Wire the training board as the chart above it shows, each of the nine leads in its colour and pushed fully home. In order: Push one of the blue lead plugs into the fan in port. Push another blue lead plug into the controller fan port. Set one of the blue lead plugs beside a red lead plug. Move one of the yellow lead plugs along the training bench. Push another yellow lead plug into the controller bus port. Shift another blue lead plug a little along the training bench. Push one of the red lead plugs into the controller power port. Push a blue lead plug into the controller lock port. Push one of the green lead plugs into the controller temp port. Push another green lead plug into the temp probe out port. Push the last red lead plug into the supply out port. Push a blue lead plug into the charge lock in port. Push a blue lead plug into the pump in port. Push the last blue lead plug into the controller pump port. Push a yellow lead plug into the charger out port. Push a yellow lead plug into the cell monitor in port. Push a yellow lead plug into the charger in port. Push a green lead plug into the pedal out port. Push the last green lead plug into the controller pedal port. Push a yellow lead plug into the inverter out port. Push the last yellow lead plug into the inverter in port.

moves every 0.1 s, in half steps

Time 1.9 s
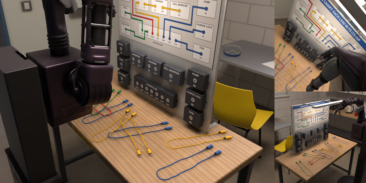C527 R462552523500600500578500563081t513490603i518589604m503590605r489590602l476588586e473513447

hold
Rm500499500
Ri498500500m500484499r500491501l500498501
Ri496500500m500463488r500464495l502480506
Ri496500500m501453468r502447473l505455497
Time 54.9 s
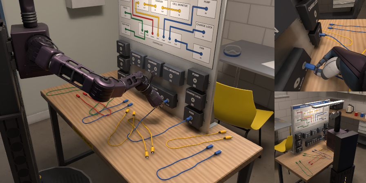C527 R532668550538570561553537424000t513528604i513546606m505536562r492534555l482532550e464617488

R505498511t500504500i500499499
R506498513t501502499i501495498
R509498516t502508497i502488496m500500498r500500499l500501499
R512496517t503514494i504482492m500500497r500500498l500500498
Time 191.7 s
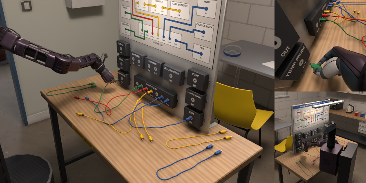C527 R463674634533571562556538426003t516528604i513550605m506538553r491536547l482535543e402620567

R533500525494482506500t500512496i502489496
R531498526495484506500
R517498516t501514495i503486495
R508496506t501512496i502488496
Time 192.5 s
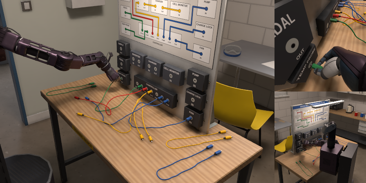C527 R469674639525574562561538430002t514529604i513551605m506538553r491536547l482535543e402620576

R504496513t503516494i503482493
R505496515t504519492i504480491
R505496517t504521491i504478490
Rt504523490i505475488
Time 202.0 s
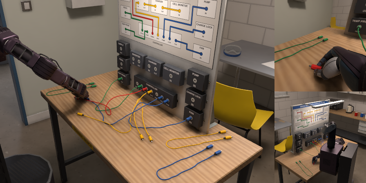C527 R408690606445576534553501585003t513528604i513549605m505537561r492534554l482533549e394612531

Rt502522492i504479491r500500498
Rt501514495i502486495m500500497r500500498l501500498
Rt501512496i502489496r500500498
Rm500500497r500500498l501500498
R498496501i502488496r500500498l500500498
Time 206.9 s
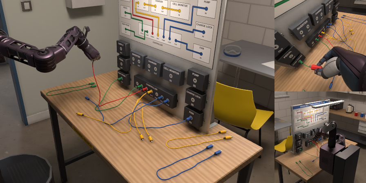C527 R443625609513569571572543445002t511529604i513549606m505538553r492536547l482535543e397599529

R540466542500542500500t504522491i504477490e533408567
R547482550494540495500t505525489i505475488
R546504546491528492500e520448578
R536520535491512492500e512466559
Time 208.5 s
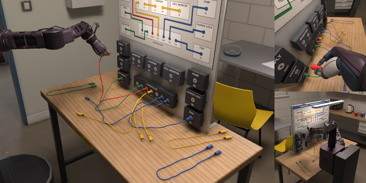C527 R455624619533571562557537427003t512529605i513550606m505538553r492536547l482535543e404583547

hold
hold
R496498501
hold
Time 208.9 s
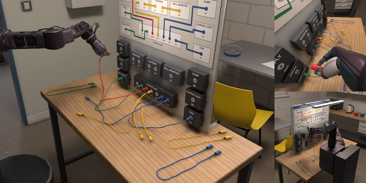C527 R455624619533571562557537427003t512529605i513550606m505538553r492536547l482535543e404583547

R506498519499502503500t502514496i503485495e503490522
R522498543497502503500e506476559
R534496561497504503500t502515495e504470580
R534496561497504503500t503517494i502483493e500478582
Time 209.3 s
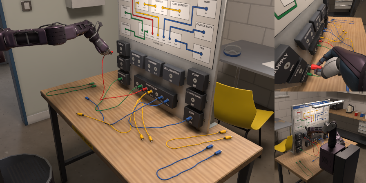C527 R459624626533572561555538425003t512529605i515550606m505538553r492536547l482535543e404579556

R529494552497504503500t503519492i502480491
R526494542495504504500t504522491i502477489
R521496535495504504500t505525490i503475488
R520498531497504505500t505527487i504473486
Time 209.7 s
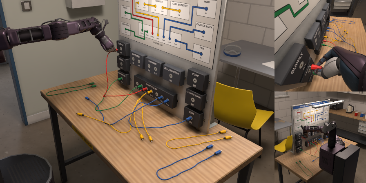C527 R465623635532575558552537423002t512529605i514549606m505538553r492536547l482535543e403578571

R515498522499504503500t506528487i505473486
R510498513t505522491i504478490
R507498508t504517494i503482493
R506498506t503514495i502486495
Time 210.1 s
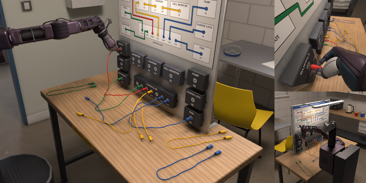C527 R468623639532576556550537422002t512529605i515549606m505538553r492536547l482535543e402580578

R504496507
R502496512t504516495i499482493
R502496512t505514495i503484494
R502498512t505517494i503481492
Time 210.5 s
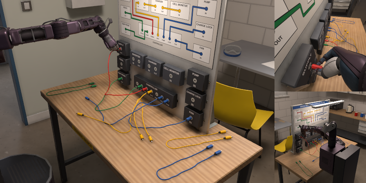C527 R469623639532576556550537421002t512530604i514551606m505538553r492536547l482535543e402580580

R505496515t505519493i502477490
R503498518t505521491i503474488
R504498513t506524489i506473486
R504500511t506527487i506470484
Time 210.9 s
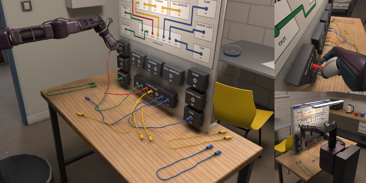C527 R469622640532576556549537421001t511531604i513551606m505538553r492536547l482535543e401580582

hold
Rt507526488i506470485
hold
R501500510t505518493i504479492
R499500504t501504499i501495499
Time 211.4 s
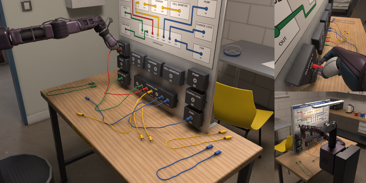C527 R469622640532576556549537421001t511531604i513552606m505538553r492536547l482535543e401580582

R496502499t500498500i500501500
R497508499500496500500t500496500i500503499
R494512494500494500500t501493500i500505499m500500501r500500501l500500501
R480508483500492500500t501492500i500505499m500498503r500499504l500499503
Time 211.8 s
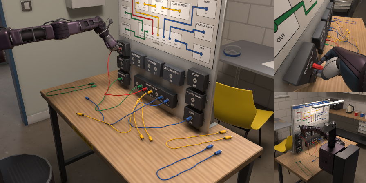C527 R469624640531576557552537423009t511526604i513556606m506538553r492536548l482535543e402580580

R466502473t501495500i500503499m500497505r500499503l501498503
R473496479500496500500i500500499m500500505r500498505l500499503
Ri500499500m500500505r500500503
Rm500501504r500501503l500500501
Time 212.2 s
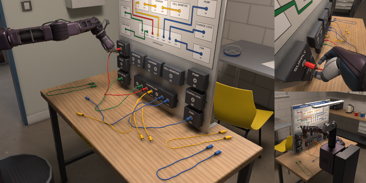C527 R465624636529576558553537424012t512522604i513558605m506536560r492535553l482534547e403580572

Rm500500502r500500502l500500501
Rt501502500i500498500m500500502r500499503l501499503
R498500501t500504500i500495500r500499502
R497502503t500504500
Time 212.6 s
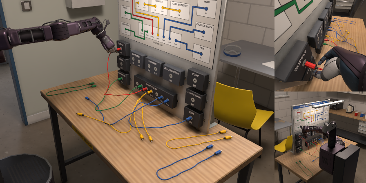C527 R465624637529576558553537424008t512524604i513554605m506536562r492534556l482533549e403580572

Rt500503500i500495500l500500501
Rt500503500i500495500
R498498501t500503500i500495500
Rt500503500i501495500
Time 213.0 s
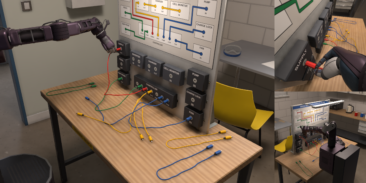C527 R465625637529576558553537424002t513528604i513549606m506536562r492534556l482533550e403580573

R501496502t500504500i501495500
R503494503i501495500
R504492505t500501500i500497499
R505494509t501505498i501492497r500500499
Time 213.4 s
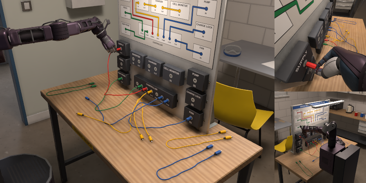C527 R466624637529576558553537424000t512529605i513546606m506536562r492534556l482533550e403580574

R508496512t503512496i503486494m500500498r500500497l500500498
R509498516t503520493i504480491m500500497l501500498
hold
R507500517m500500497r500500498l501500498
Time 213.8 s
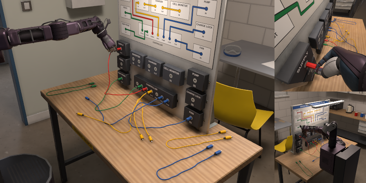C527 R467624638529577557553537424000t512532604i513546606m506536559r492534553l483533548e403580576

Ri504479490r500500498
Rm500500497r500500498l500500498
hold
Rm500500497r500500498l500500498
hold
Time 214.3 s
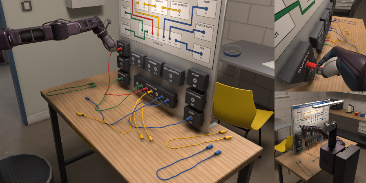C527 R467624638529577557553537424000t512533604i513547606m506536555r492534550l482533545e403580576

Rm500500498
R500498508t502513495i503482493m500500499
R499498504t501502498i501494497m500500503r500500502l500500502e501494496
R498498501t501490500i499508499m500500507r500500503l500500503e501492491
R498498501t500487501i498511499m500500507l500500505
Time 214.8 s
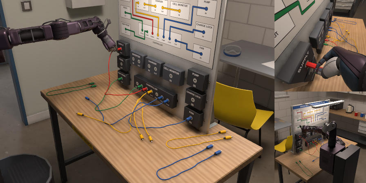C527 R467624638529577557553537424000t512531603i513548606m506536557r492534551l482533546e403579575

R484494490t501487501i499513499m499500505l500501503
R464490473502500499500t500493501i499508500r500500502l500500502
R442482455504500501500t500498500i500502500m500500501l500500501e503464422
R423480442508500506500e496448407
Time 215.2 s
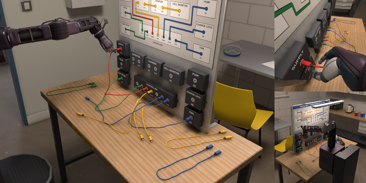C527 R461622634529575559553538424017t513519605i512560605m505536562r492534554l482533550e404576567

R415486434509496508500t500501500r500500502e493462395
R413496431509490508500i500499500e488482388
R429518434506474505500
R451540444503456501500
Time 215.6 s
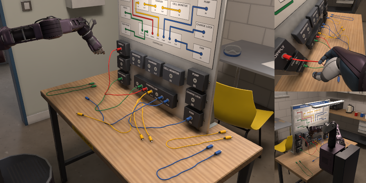C527 R446622621522573565557544431015t513520605i513559605m506536562r492534555l482533550e402572546

R469556453499446496500
R479560460498442492500
R484562463498440492500
R485562465500440492500
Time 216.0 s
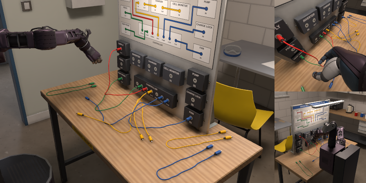C527 R441633612499573568581541457015t513520605i513559605m506536562r492534555l482533550e399580530

R485562465500440492500
R485562465501440491500
R487562466501442491500
R487562466503442491500
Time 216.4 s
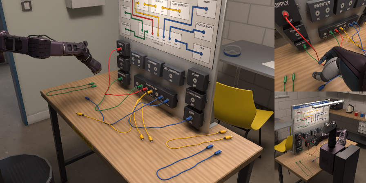C527 R438646605476573564593536493015t513520605i513559605m506536562r492534555l482533550e395586522

R485562467503442491500
R485562467505440490500
R487562466505440490500
R488562468508440491500
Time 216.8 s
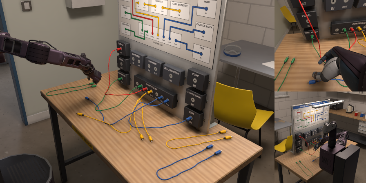C527 R435658598457574552590530531015t513520605i513559605m506536562r492534555l482533550e394592520

R484568476510446486500
R480582483515456481500
R481582493516470478500
R485572500516484478500
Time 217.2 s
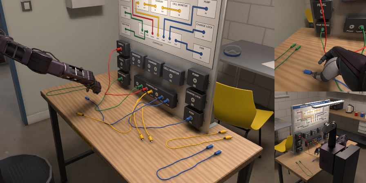C527 R432674594450574545579517559015t513520605i513559605m506536562r492534555l482533550e393603522

R491548505512494484500
R494522502505500490500
R496504501
hold
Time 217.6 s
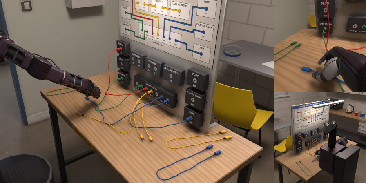C527 R431680594455576548578508562015t513520605i513559605m506536562r492534555l482533550e392609522

hold
R488506516501498497500e496516501
R477516532505494494500e494530506
R468530546506492492500e489546512
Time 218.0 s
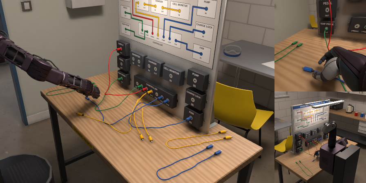C527 R429682597456576548577506563015t513520605i513559605m506536562r492534555l482533550e391611523

R468536546505492490500e488548516
R475538535504494492500e488548516
R485532519e490536514
R492520509
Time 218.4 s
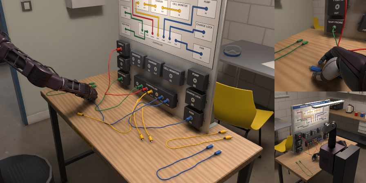C527 R425689604457576548575500566015t513520605i513559605m506536562r492534555l482533550e389620526

R497508503
hold
hold
Rt500505500i500495500
hold
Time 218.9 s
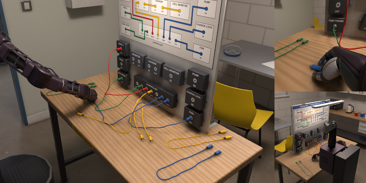C527 R424690604457576548575500566014t513521605i513558605m506536562r492534555l482533550e389621526

Rt500506500i500495500
Rt499505500i500495500
Rt499505500i500495500
Rt500505500i501495500
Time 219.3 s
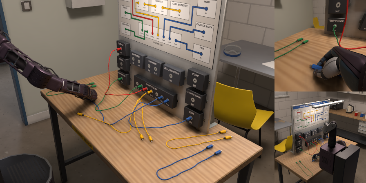C527 R424690604457576548575500566005t513527605i513552606m506536562r492534555l482533550e389621526

R498500501t499502499i500498499
Rt500510496i501490496m500500499r500500499l500500499
Rt501519493i503482493m500500497r500500497l500500498
Rt501518494i503484494l501500498
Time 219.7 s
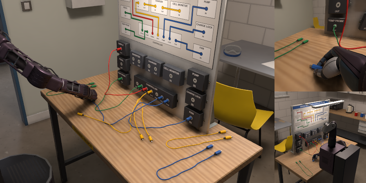C527 R424690604457576548575500566002t513528604i513550605m506536561r492534554l482533549e389621526

Rt501511497i502491497m500500497r500500497l501501498
Rm500500497l501501498
Rr500500498l500500498
R498496501m500500497r500500498l500500498
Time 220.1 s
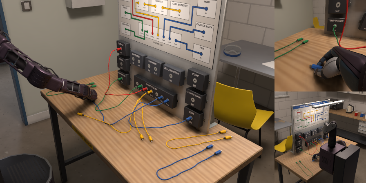C527 R424690604457576548575500566002t513528604i514550605m506537557r492534551l483533546e389621526

R498492501
R499486503m500500497r499500498l500500498
R498482501
R499470498
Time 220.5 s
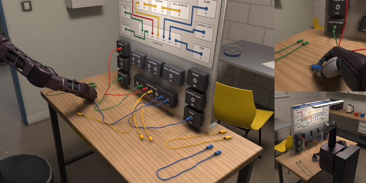C527 R424687604457577548575500566002t513528604i514550605m506537554r492533549l482533544e389619525

R503456495498500501500m500501499r500501499l500501499
R509436489497500503500
R514418483495500506500
R518406476494498506500t502513495i501488495r500501499l500501499
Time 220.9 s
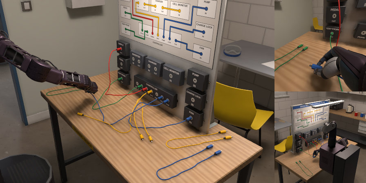C527 R427674601456577547575503566003t513528604i514550605m506537553r492534548l482534543e390611521

R521400473494498508500t502515494i502485494
R522400470494500508500t502517493i502483493r500501499
R524398469494500508500t502519492i503481492r500501499
R524400469492500509500t503521491i504479491
